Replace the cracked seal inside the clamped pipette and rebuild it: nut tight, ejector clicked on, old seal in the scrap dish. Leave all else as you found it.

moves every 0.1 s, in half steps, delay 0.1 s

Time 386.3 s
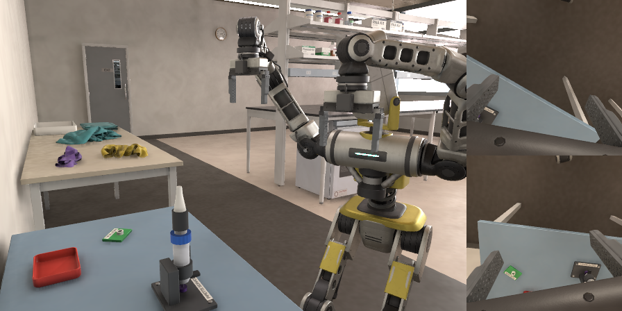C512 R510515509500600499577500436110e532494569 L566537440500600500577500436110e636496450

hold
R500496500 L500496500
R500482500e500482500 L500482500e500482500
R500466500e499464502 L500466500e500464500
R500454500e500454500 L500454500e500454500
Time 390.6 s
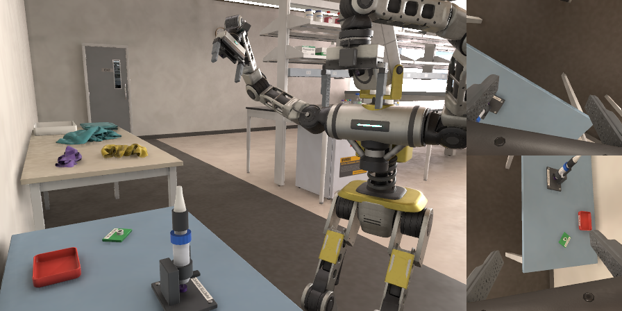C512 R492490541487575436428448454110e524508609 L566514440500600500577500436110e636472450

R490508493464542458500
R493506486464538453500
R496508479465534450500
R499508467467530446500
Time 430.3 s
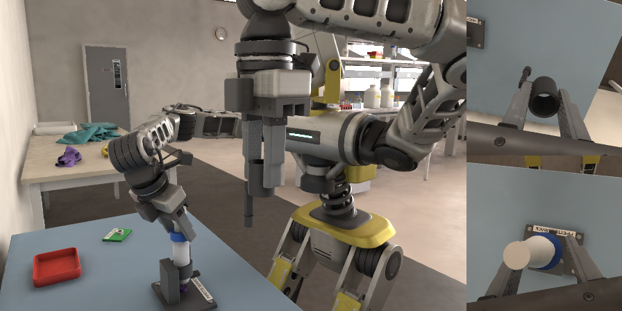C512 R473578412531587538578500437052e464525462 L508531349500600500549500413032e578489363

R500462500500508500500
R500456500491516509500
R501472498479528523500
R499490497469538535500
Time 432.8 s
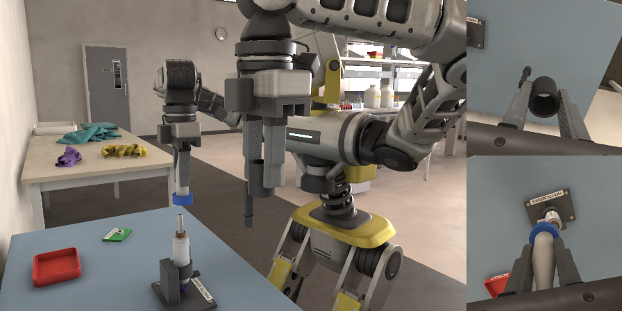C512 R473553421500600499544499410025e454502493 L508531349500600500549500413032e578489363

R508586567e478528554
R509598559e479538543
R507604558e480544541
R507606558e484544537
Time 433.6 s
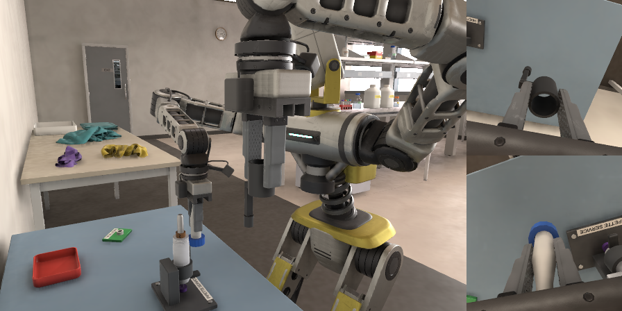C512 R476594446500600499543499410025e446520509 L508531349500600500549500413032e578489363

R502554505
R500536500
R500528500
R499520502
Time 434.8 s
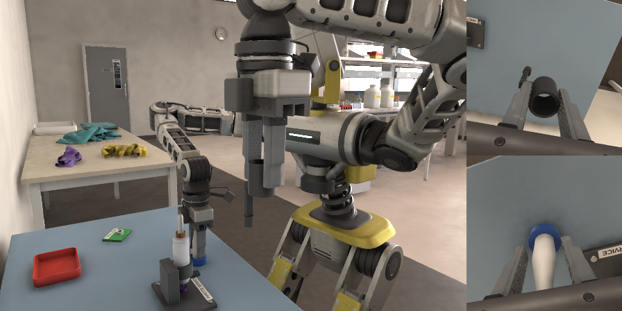C512 R476606448500600500543500410044e445525507 L508531349500600500549500413032e578489363

R500448500e503466512
R497422501
R499402497
R500390489
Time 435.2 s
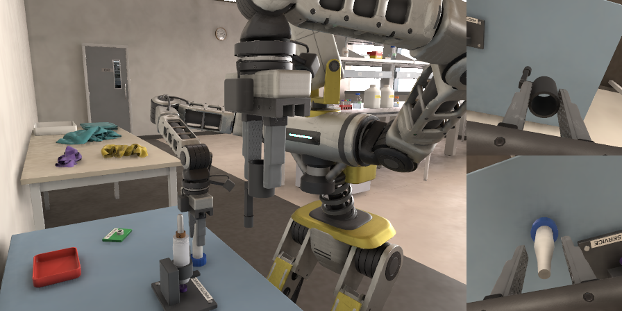C512 R476594447500600500543500410044e447517511 L508531349500600500549500413032e578490363

R498388479
R496390465e514446482
R492394453e517448466
R491406437e518456449
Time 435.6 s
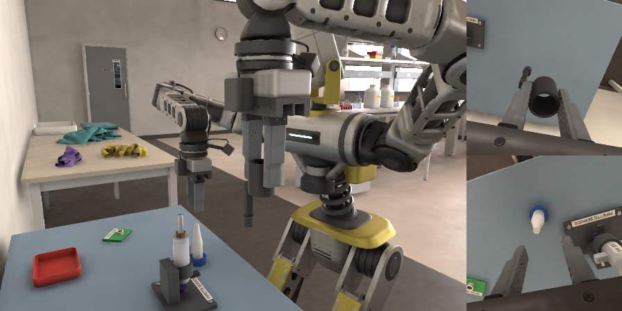C512 R476570442500600500543500410044e450506508 L508531349500600500549500413032e578489363

R491428422e519470432
R488466407e519486419
R486504402e517504411
R487538411e514520419
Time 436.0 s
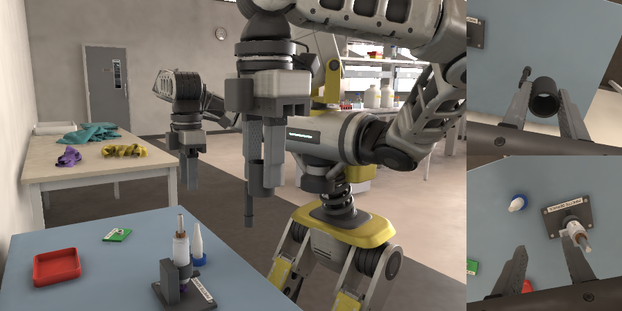C512 R474557424500600500544500410044e454503491 L508531349500600500549500413032e578489363

R489562427e510532432
R493576456e503536458
R497576481
R497564497
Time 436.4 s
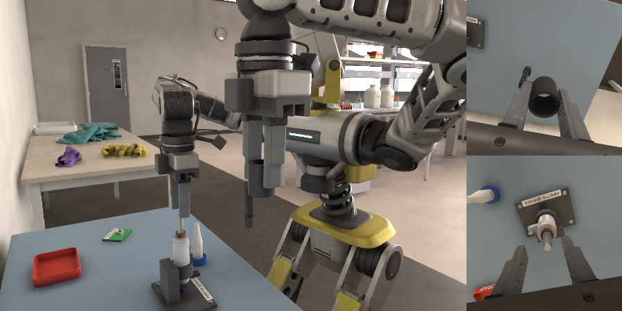C512 R472570411500600500543500410044e455509481 L508531349500600500549500413032e578489363

R500546500
R500526500
hold
hold
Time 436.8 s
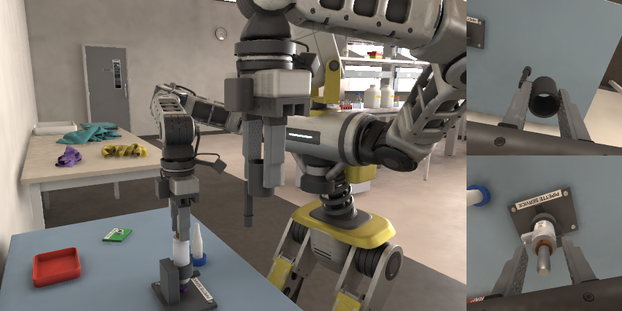C512 R472578411500600500544500410044e455512480 L508531349500600500549500413032e578489363

hold
R500500500500500500465
hold
hold
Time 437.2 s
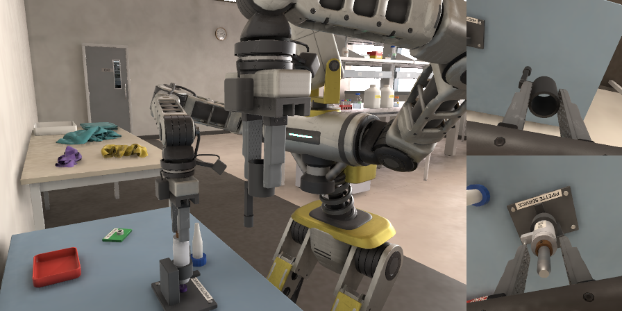C512 R472578411500600500543500410019e455512480 L508531349500600500549500413032e578489363

hold
R500496500
R500488500
R500472500
R500450500
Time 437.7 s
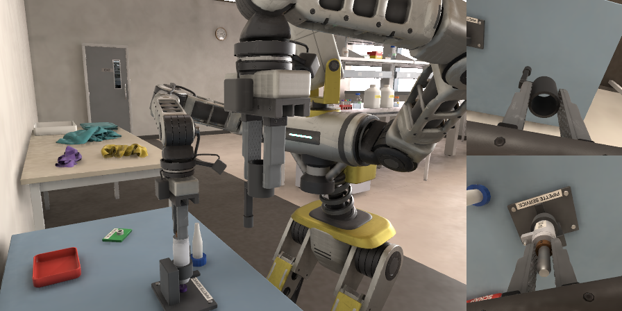C512 R472577411500600500544500410019e455512481 L508531349500600500549500413032e578489363

R497436501
R493422501
R467428510499500502500
R429450523498500505500
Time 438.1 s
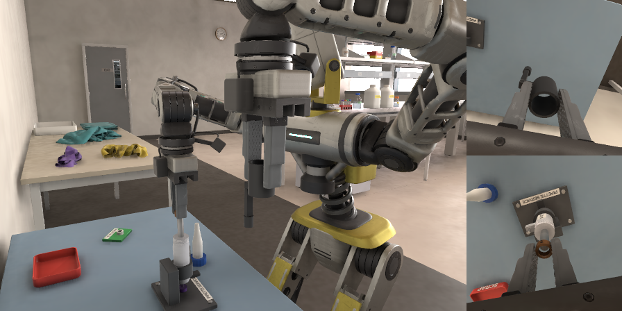C512 R469562412499600500544500410019e456506483 L509531349500600500549500413032e578489363

R403492531498500505500
R390526532497500507500e478518545
R389548534497500507500e478528540
R393560534497500507500e480534535
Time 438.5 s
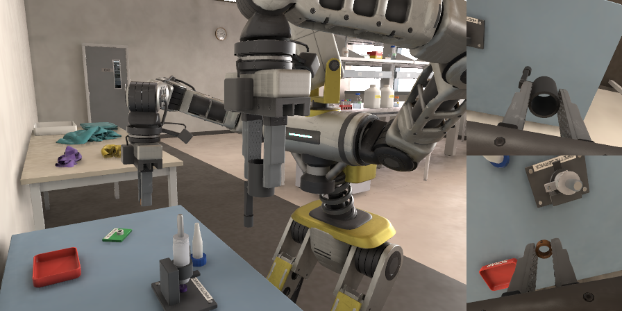C512 R447565418495600497544500410019e451509492 L508531349500600500549500413032e578489363

R396566533497500507500e483538529
R397568531496500509500e485536524
R399568532496500509500
R399568532497500507500
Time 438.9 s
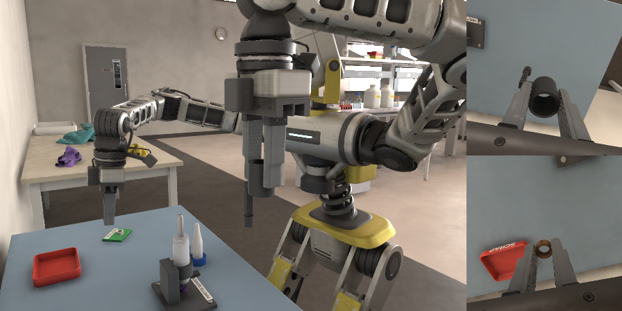C512 R425580425489599494544500410019e448517498 L508531349500600500549500413032e578489363

R397568531497500507500
R397568531497500507500
R401564531497502507500
R407560527497502507500
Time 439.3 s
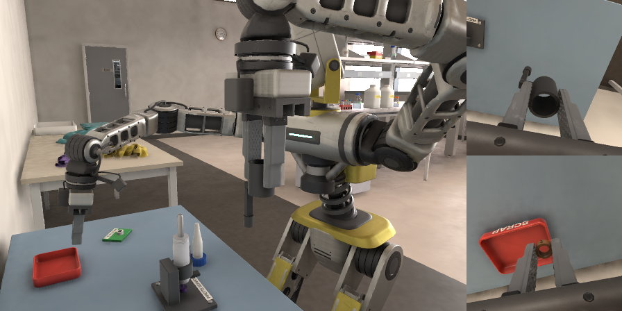C512 R403594432485599492543500410019e446527497 L508531349500600500549500413032e578489363

R422550522497500507500
R443538516
R465522509498500504500
R487510501
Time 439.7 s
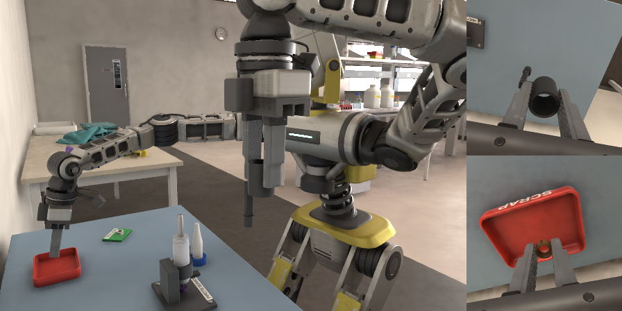C512 R390603435482598491543500410019e447535493 L508531349500600500549500413032e578489363

hold
hold
hold
R501518498
R501536498
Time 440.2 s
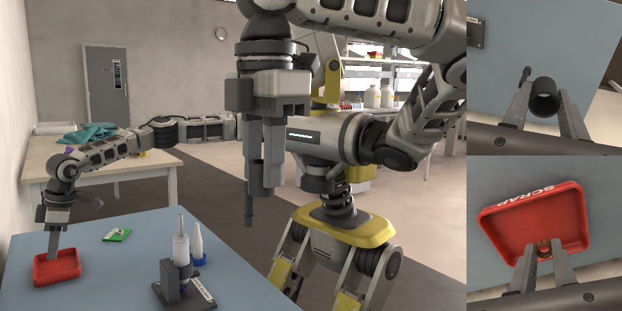C512 R389603435481598491543500410019e448536492 L508531349500600500549500413032e578489363

R501544498
R500534500
R500520500
hold
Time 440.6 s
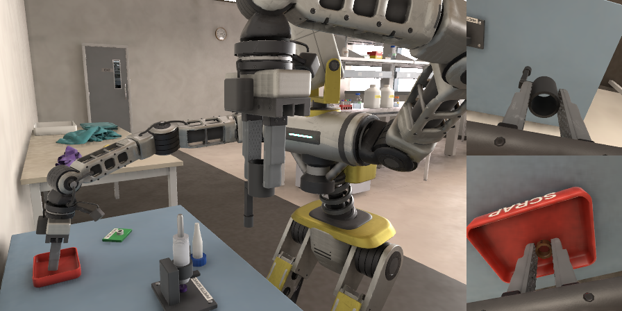C512 R389611435481598491543500410019e448540490 L508531349500600500549500413032e578489363

hold
hold
R500494500
hold
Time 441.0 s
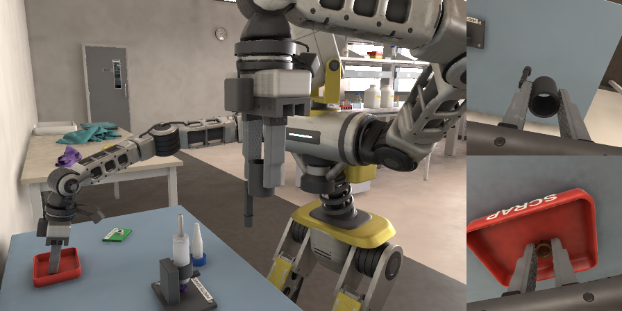C512 R389611435481598491543500410019e448540490 L508531349500600500549500413032e578489363

hold
hold
R500506500500500500521
hold
hold
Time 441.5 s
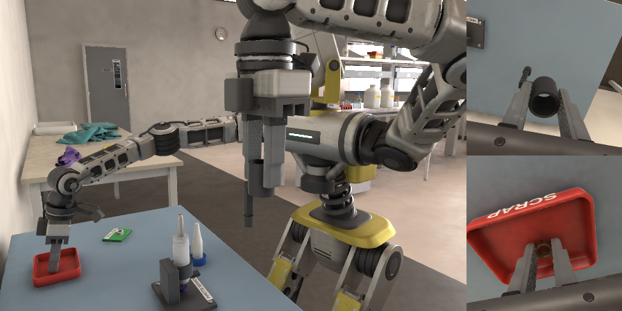C512 R389612435481598491543500410036e449540490 L508531349500600500549500413032e578489363

hold
R500498500
R501482503
R503460508
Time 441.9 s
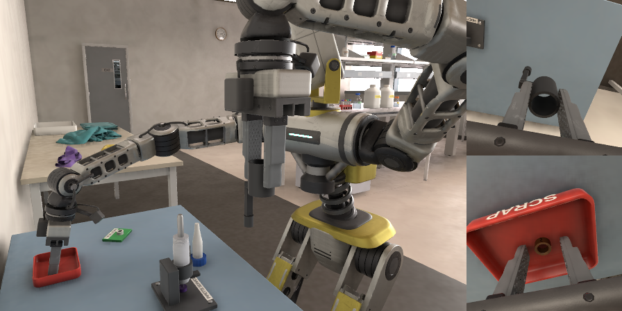C512 R389611435481598491543500410040e448539491 L508531349500600500549500413032e578489363

R517452536502500496500
R534458572504500491500
R548472600505500489500
R554486609506500487500
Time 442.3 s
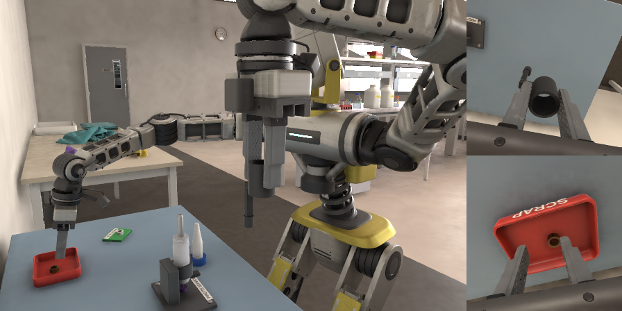C512 R394602445485599492543500410040e445531509 L508531349500600500549500413032e578489363

R556496615506500485500
R556498615506500485500
R554500609506500487500
R551500601506500487500
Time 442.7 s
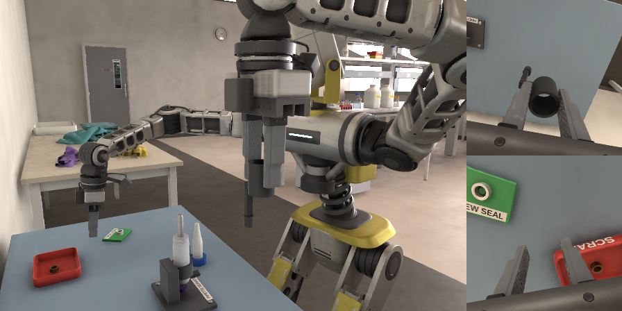C512 R405601469494600497543500410040e448529532 L508531349500600500549500413032e578489363

R542502584505500489500e525496566
R528500560503500493500
R516500533
hold
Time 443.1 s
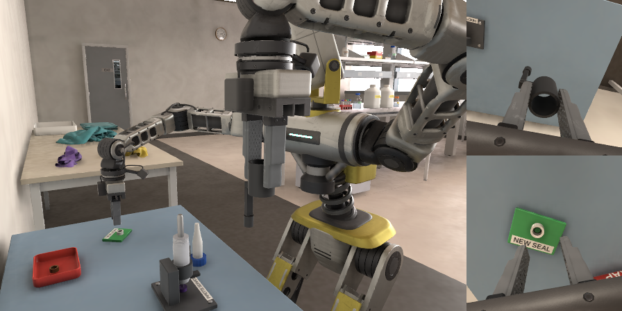C512 R413601485499600499543499410040e453529544 L508531349500600500549500413032e578489363

hold
hold
R500524500
R500546500
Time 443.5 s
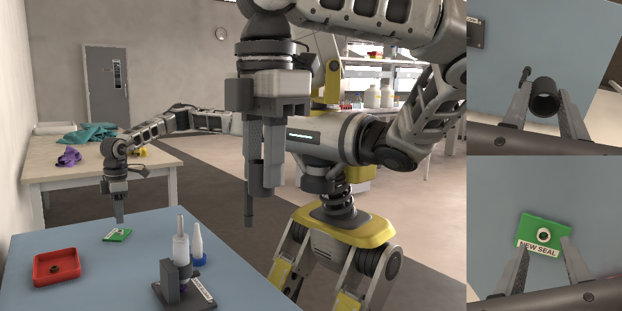C512 R413601486500600499543499410040e453529544 L508531349500600500549500413032e578489363

R499552502
R499542502
R500526500
hold
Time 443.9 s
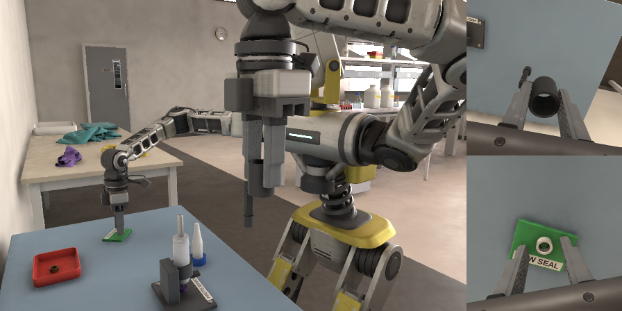C512 R413611486500600499543500410040e452532542 L508531349500600500549500413032e578489363

hold
hold
R500498500501500498469
hold
R500500500
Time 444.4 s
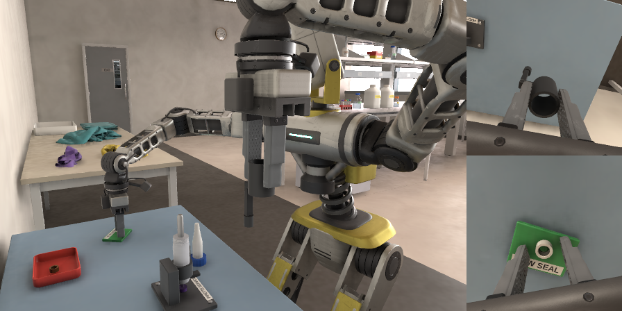C512 R413611486501600500543500410022e452532541 L508531349500600500549500413032e578489363

hold
R503486499
R505460493
R519438471
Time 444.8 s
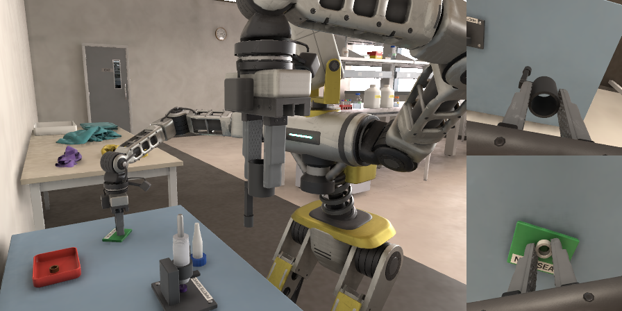C512 R413609485501600500543500410018e452531542 L508531349500600500549500413032e578489363

R542430444
R561430422e489470471
R567432412
R572436407500500500500
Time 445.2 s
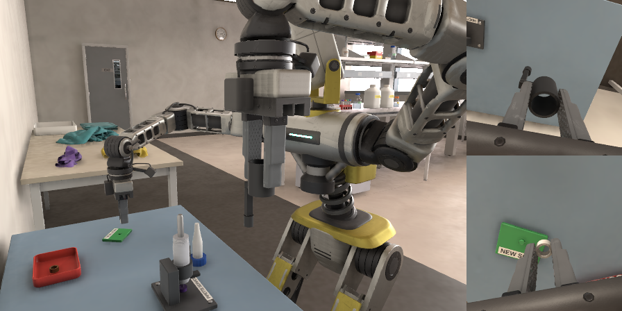C512 R423595473500600500543500410018e450525537 L508531349500600500549500413032e578489363

R572438407
R572438407
R572436407e489460421
R573438405e495456412
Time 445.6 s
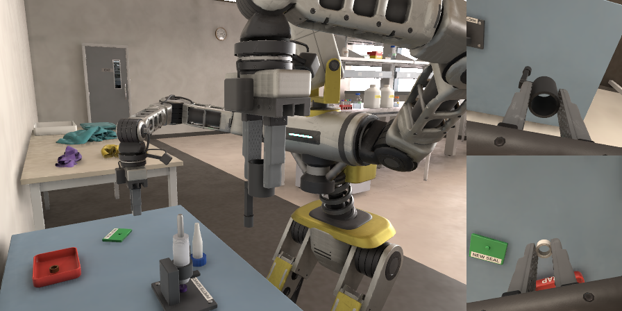C512 R439581453500600500543500410018e447519522 L508531349500600500549500413032e578489363

R573438405
R573440405
R573446403
R573458403
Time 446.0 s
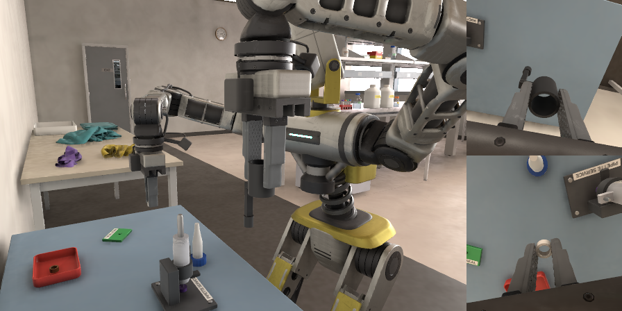C512 R455568433500600500543500410018e449511502 L508531349500600500549500413032e578489363

R572474407e528474401
R562486418
R547494438
R530500463
